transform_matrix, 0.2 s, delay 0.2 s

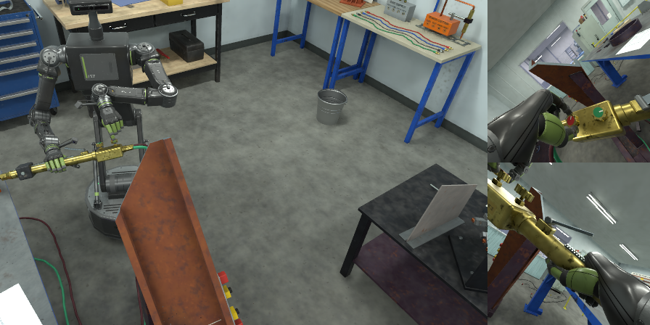R 634 -134 964, 77 29 -57, 56 14 82, 0, tips 76 58 100, 20 33 82, 6 28 75, -8 25 73, -19 25 74. L 550 78 1078, 41 20 -89, -85 -26 -45, 9, tips 17 -32 124, 18 -66 126, 6 -45 63, -10 -43 56, -22 -42 51. Base. Camera 1972 313 2141, -74 18 -65, 18 98 6
right matrix: -0.321 0.555 0.767 0.634 0.946 0.143 0.292 -0.134 0.052 0.819 -0.571 0.964; gripper: 0.000; thumb: 0.076 0.058 0.100; index: 0.020 0.033 0.082; middle: 0.006 0.028 0.075; ring: -0.008 0.025 0.073; little: -0.019 0.025 0.074
left matrix: 0.324 -0.853 0.410 0.550 -0.944 -0.264 0.196 0.078 -0.059 -0.451 -0.891 1.078; gripper: 0.009; thumb: 0.017 -0.032 0.124; index: 0.018 -0.066 0.126; middle: 0.006 -0.045 0.063; ring: -0.010 -0.043 0.056; little: -0.022 -0.042 0.051
base: 0.000 0.000 0.000

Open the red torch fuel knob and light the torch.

right matrix: -0.325 0.576 0.750 0.632 0.941 0.114 0.320 -0.134 0.098 0.810 -0.579 0.958; thumb: 0.068 0.079 0.089; index: 0.020 0.031 0.080; middle: 0.006 0.029 0.071; ring: -0.008 0.025 0.070; little: -0.016 0.025 0.068
left matrix: 0.324 -0.852 0.410 0.550 -0.944 -0.264 0.196 0.079 -0.058 -0.451 -0.891 1.068; gripper: 0.000; thumb: 0.021 -0.057 0.114; index: 0.020 -0.041 0.116; little: -0.021 -0.041 0.051
